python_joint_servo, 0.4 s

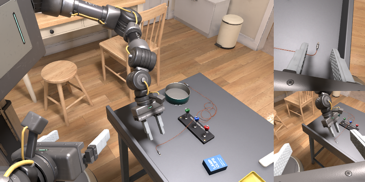R joints 53 64 -29 124 -61 30 -121, 436 -217 387, 7 89 -45, 97 4 24, 110. L joints 64 29 -86 99 -42 -31 -89, 574 59 87, 42 -45 -79, -73 -68 0, 43. Torso joints 822. Camera 616 -482 778, -16 73 -67, 98 21 0
right.servo_j([0.924, 1.109, -0.504, 2.163, -1.067, 0.532, -2.106])
right.gripper.move(0.110)
left.servo_j([1.121, 0.503, -1.505, 1.720, -0.737, -0.541, -1.554])
left.gripper.move(0.043)
torso.move(0.822)

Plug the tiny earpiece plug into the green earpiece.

left.servo_j([1.088, 0.465, -1.521, 1.636, -0.676, -0.527, -1.622])
left.gripper.move(0.022)
